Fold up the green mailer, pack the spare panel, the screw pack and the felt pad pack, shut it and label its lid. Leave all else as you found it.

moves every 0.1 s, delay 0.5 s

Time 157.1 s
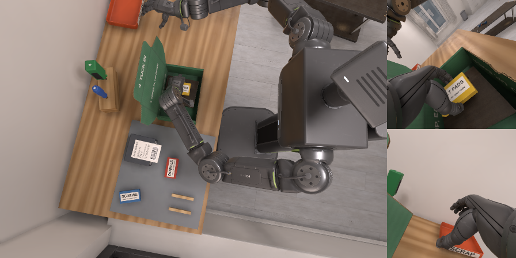C583 R465709388441580490423448537068t513499604i518580606m504580606r489580602l477578591e581693408 L492746328501600502484502401049t513490604i520428605m506428605r492465547l482466543e526701241

Lt500486499i500505500m500507499r499499500l500499499
Lt499499501i500493498m499500499r500502502l500500501
Lt500518500i500480495m499484497r499499525l502504511
Lt503535490i500470489m499473492r497471548l500494535
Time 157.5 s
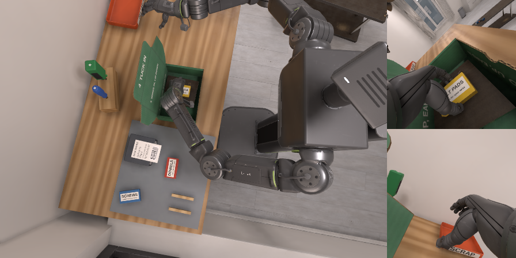C583 R465709388441580490423448537068t513499604i518580606m504580606r489580602l477578591e581693408 L492752328500600500484500401049t512490604i520428605m506428605r492465547l482466543e527703244

Lt501537484i498470487m498466487r497432541l496460543
Lt499524487r497429520l489428518
Lt499512490i498490493m499487493r500451498l491436497
L502504499499500499500m500495497r501472491l497465484
L501500499r501488493
L501487499t500496504i500504504m500505504r501499501l502499499
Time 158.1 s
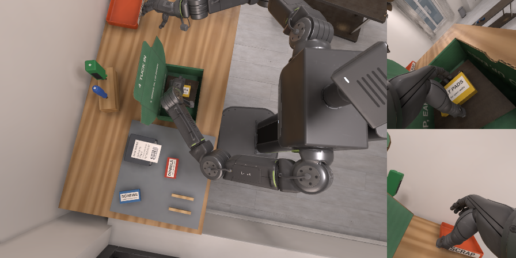C583 R465709388441580490423448537068t513499604i518580606m504580606r489580602l477578591e581693408 L492752328500600500484500401080t513505605i520410601m505414603r491466571l483470555e527703244

L501467498m500505504
L501451495502498501500i500505504r500504504
L502446487504494501500t500499501i500502501m500501500r500502502
L502454478506490502500t500497501i500503501m500501500
